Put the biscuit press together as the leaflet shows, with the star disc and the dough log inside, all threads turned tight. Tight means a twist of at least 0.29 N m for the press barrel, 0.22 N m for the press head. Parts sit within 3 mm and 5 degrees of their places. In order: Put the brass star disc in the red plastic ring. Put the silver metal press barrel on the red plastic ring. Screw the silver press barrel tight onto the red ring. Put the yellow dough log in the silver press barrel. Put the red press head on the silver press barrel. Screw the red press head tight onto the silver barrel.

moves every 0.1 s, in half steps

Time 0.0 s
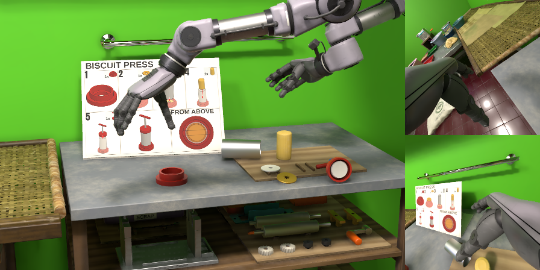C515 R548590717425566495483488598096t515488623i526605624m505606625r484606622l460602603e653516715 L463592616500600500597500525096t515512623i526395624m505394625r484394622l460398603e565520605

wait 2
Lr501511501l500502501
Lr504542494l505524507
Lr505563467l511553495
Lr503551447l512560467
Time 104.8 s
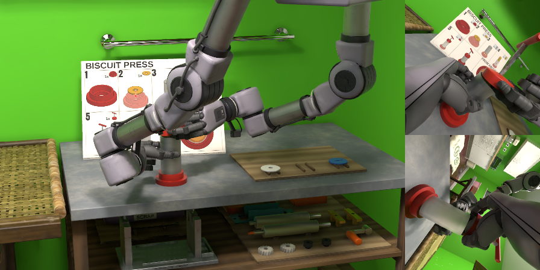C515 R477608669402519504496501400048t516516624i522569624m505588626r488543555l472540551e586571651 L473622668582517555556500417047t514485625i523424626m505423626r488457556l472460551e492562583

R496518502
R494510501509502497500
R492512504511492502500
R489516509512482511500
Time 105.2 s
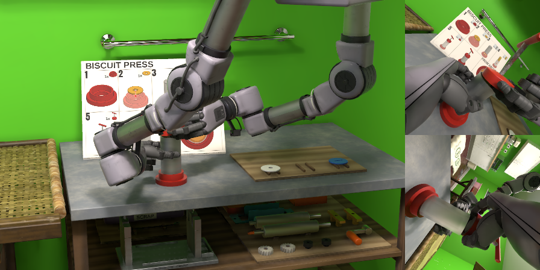C515 R477608669402518502499503400048t516516624i522569624m505588626r488543555l472540551e585571652 L473622668582517555556500417047t514485625i523424626m505423626r488457556l472460551e492562583

R488518511511476512500
R489520509513474513500
R488522511514476512500
R491524511512476511500
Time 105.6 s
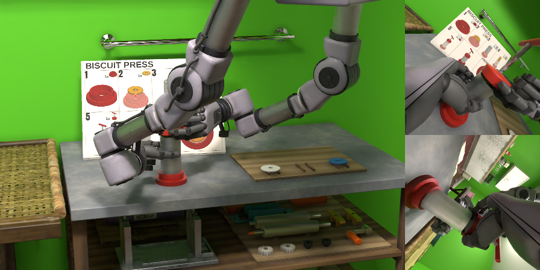C515 R475608670402507484517508402048t516516624i523570624m505588626r488543555l472540551e577570660 L473622668582517555556500417047t514485625i523424626m505423626r488457556l472460551e492562583

R493522507510484507500
hold
hold
hold
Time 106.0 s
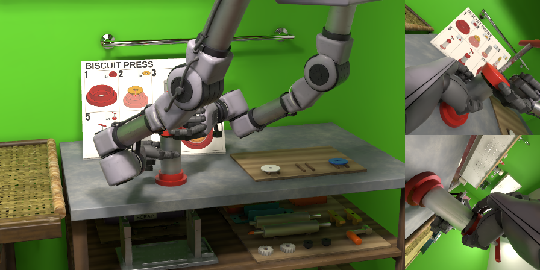C515 R475608670403503476524509403048t516516624i523570624m505588626r488543555l472540551e573569664 L473622668582517555556500417047t514485625i523424626m505423626r488457556l472460551e492562583

R499524512497504498500
R499528516483504496500
R500530514486502496500
R501532510495502497500
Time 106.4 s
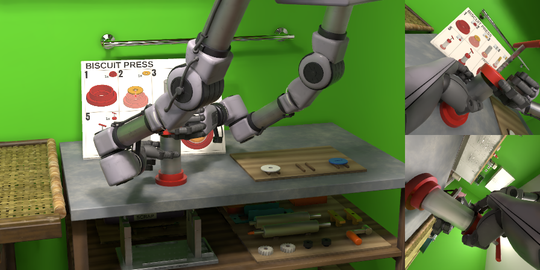C515 R475609672403502476524497403049t516518624i523574625m505590626r488543555l472540551e569568666 L472622668582517555556500417047t514485625i523424626m505423626r488457556l472460551e492562583

R502532501501502498500
R503500499500500500500 L503500499
Lt506454484
hold
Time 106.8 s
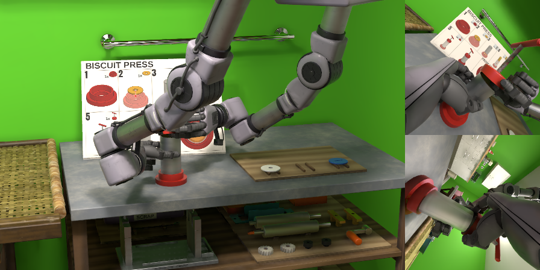C515 R475609672403503476524491403048t516518624i523571625m505590626r488543555l472540551e569568667 L473622668582517555556500417047t514485625i523424626m505423626r488457556l472460551e492562584

Rt502528492i500494498m500473494
hold
hold
R500496500
